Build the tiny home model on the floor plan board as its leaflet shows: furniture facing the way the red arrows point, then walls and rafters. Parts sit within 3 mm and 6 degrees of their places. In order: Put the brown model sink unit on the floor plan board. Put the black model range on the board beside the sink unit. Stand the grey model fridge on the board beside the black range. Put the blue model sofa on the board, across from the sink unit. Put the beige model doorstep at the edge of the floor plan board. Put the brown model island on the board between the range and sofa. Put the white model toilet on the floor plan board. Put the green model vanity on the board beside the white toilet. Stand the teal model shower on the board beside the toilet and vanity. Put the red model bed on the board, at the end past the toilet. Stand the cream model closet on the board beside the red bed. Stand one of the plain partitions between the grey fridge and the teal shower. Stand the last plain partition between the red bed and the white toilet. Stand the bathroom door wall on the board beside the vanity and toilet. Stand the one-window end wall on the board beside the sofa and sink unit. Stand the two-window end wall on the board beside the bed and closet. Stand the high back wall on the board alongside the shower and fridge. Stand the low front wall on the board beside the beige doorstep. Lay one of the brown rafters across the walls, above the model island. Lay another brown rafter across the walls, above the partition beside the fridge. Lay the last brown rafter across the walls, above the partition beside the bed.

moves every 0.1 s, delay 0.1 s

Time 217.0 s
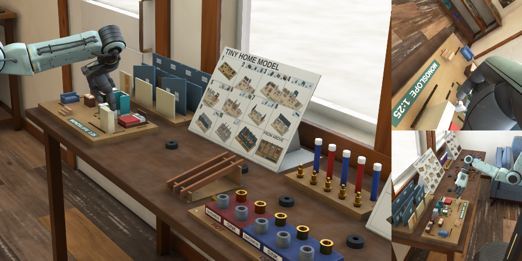C521 R426654716520597516442498581044t519513649i519600650m508553589r487548579e355604657

hold
R501498504500502501500t500502500i500499500
R503497510500506501500t500505500i500495500
R506497517500510502500t500509500i500492500
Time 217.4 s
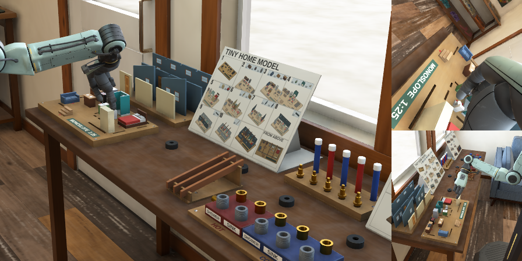C521 R426653717519597516444497583043t519513649i519599650m508553589r487548580e356604658

R507497522500513502500t500511500i500490500
R509497526500516503500t500511500i500489500
R509497528501518503500t500510500i501489500
R509497529501518503500t500510500i501489500
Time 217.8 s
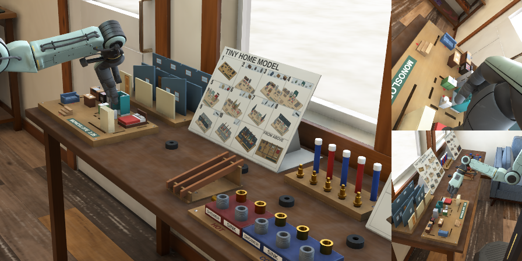C521 R430652727518598511464496593025t519526649i519587650m508552589r487548580e357603660

R509498529501518503500t500510500i501494500
R510498529502518502500t500504500i501494500
R510498529502518502500t500504500i500495500
R509498529502518502500t500502499i500496499r500500499
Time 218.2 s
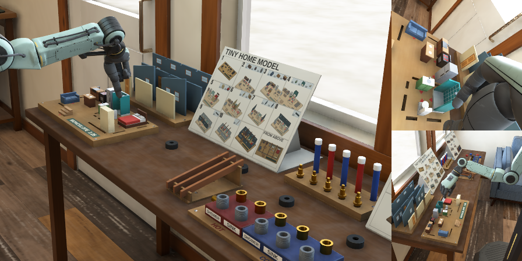C521 R434651740516598507491494599011t519535649i521578650m508552589r487548580e358603663

R509498528502518502500t501507498i501493498m500500498r500500497
R510497528503517502500t500500499i500499500m499500501r500500499
R510497529503518502500t500502500i500497500m499500500
R509498528502518502500t500504499i501495499m500500497r500500498
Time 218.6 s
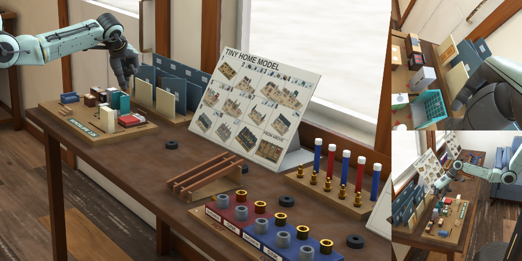C521 R438650751513599506515492599004t520539648i521572649m508552588r487549578e360601668

R509498528503518501500t500508498i501492497r500500496
R509498529503518501500t499498501i499504501m500500502r500500502
R510498529503518501500m500500503
R510498528503518501500
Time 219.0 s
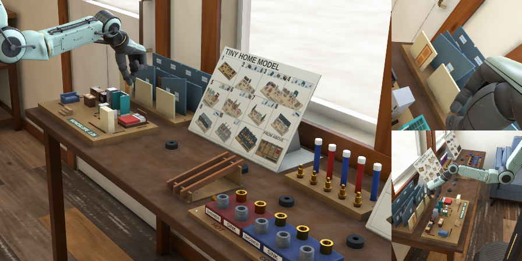C521 R443650765511599506545489589001t519541648i522570649m508552588r487548578e363599674

R509498528503518501500m500500501r500500501
R509498528503518500500
R509499527503517500500
R508500525503516500500
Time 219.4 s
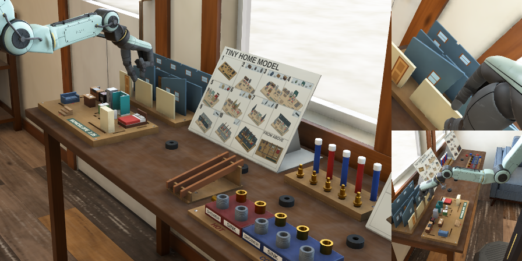C521 R447649778511599507567487573007t519538649i521574650m508552590r487548580e366596683

R507503522503514500500
R505506516502510499500
R503507510501507499500
R501505504
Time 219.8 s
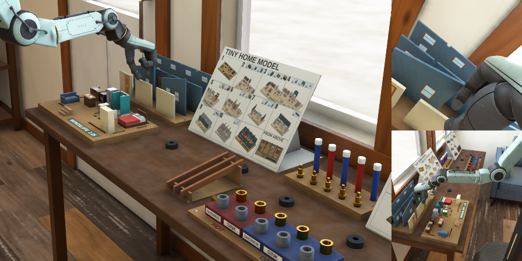C521 R450651787512599508580485559007t519538649i521574650m508552590r487548580e369591692

R500501501
hold
hold
R500505500
R500509500
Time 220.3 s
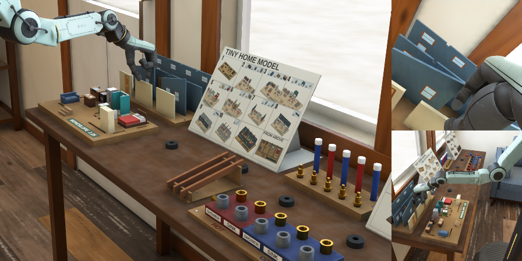C521 R450652787513599509581485557007t519538649i521574650m508552590r487548580e369590694

R500511500
R500512500
R500512500
R499510500
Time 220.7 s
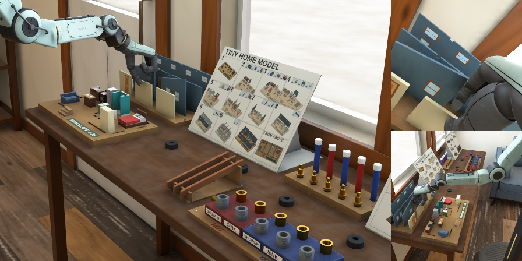C521 R450656787513599508581485557007t519538649i521574650m508552590r487548580e370590694

R499506500
R500502500501500500500
hold
Rt500503500i500498500
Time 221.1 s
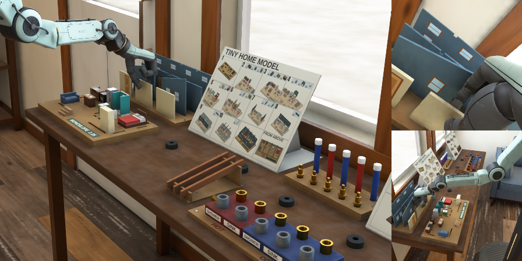C521 R450659788513599509581484557007t519538649i521574650m508552590r487548580e370590695

Rt501506500i501494500
hold
Rt500505500i501494500
Rt500505500i501494500
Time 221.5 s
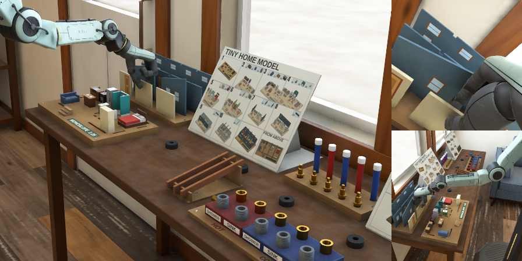C521 R450659787513599509581484557001t519541649i521571651m508552590r487548580e370590695

Rt500505500i501494500
Rt500501499i500497499
Rt500505498i500494497m500500499r500500499
Rt501509496i501491496m500499496r500500496
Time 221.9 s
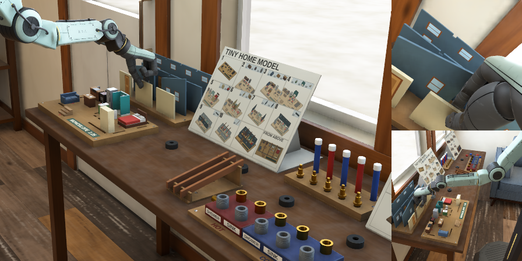C521 R450659787513599509581484557000t519545649i522567651m508552590r487548580e370590695

Rt501511496i502490496
R500499500t501510497m500500496r500500496
R500496500m500500496r500500497
R500492500m500500496r500500497
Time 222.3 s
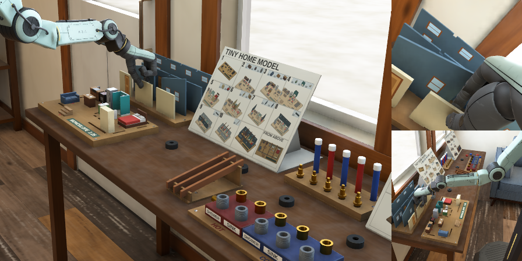C521 R450659787513599509581484557000t520546648i522566650m508552586r487548576e370590695

R500491500m500500496r500500497
R500491500m500500496r500501497
R500491500
R500492500i501491497m500500496r500501497
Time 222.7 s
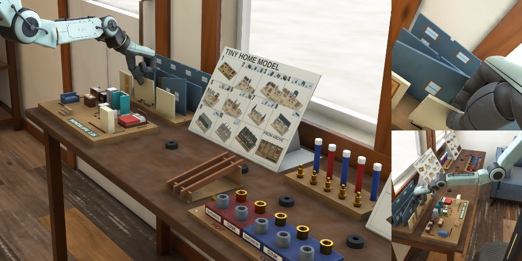C521 R450656787513599509581484557000t519545648i522565650m508552581r487549572e369590694

R500496500
Rt502510497m500501498r500501497
hold
Rm500502499r500502499
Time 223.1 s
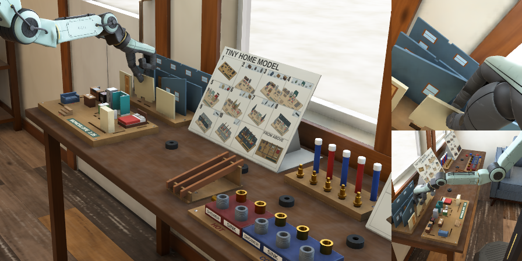C521 R450654787513599509581484557000t519546648i522565650m508553577r487550568e369590694

R499499499
R498496498500498500500
R496493496500494500500
R493488493499490501500
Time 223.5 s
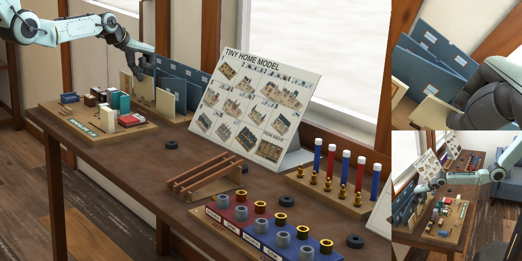C521 R450653787512599509579484559000t519546648i522565650m508554576r487552568e369591693

R489484490499486501500
R488481489500483501500
R487481488500481501500
R487482488499481501500
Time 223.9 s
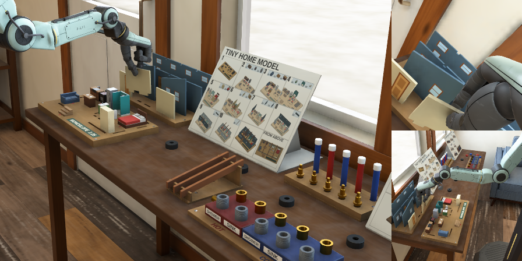C521 R445646783510599511564485575000t519546648i522566650m508554576r487552568e367594687

R486483488499481501500
R487483488500481501500
R487485488499481501500
R487486488499481501500
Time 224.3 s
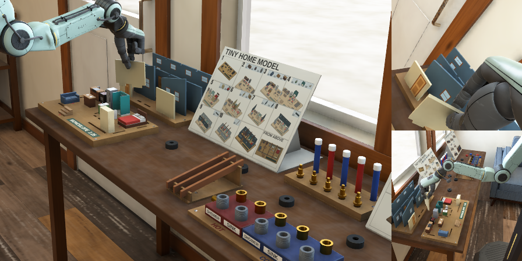C521 R439638778506599512540486591000t519546648i522566650m508554576r487552568e367596682

R486487488499481501500
R486489488499481501500
R487490488499481502500
R487491488499481502500
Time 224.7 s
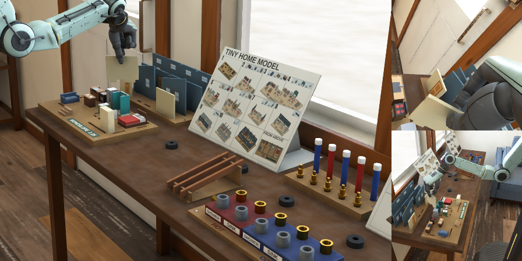C521 R432633772503599513512487598000t519546648i522566650m508554576r487552568e368596679

R487493489499481501500
R487494488498481500500
R486496488498481501500
R486498489499481501500
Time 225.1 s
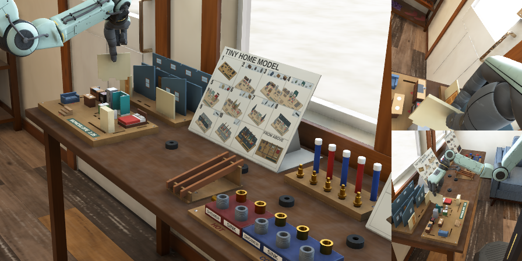C521 R426630767500599511483489598000t519546648i522566650m508554576r487552568e371595679

R487504489499482501500
R489521489499484501500
R490538491499486500500
R493546495499491500500
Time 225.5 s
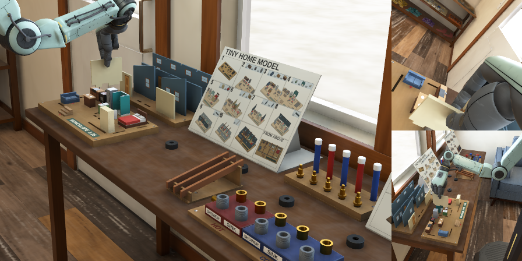C521 R420636763496599510458490590000t519546648i522566650m508554576r487552568e373595680

R497544498
R500533499
R500521499500500500500
R500510499
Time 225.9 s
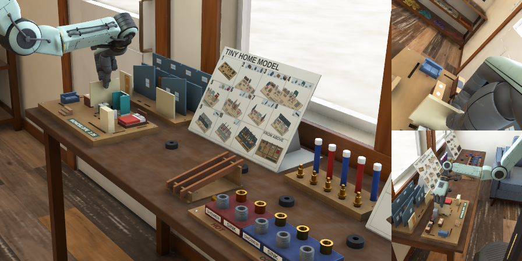C521 R419652762495600509453490588000t519546648i522566650m508554576r487552568e373595679

Rt503510497r500500499
hold
hold
R500501500
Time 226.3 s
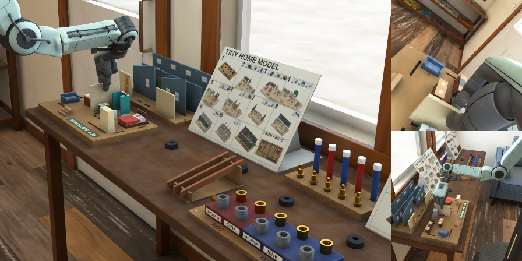C521 R419655761496600509453490588000t519546648i522565650m508554576r487552567e373595679

R500503499
R500503499
R500502500
R500502500
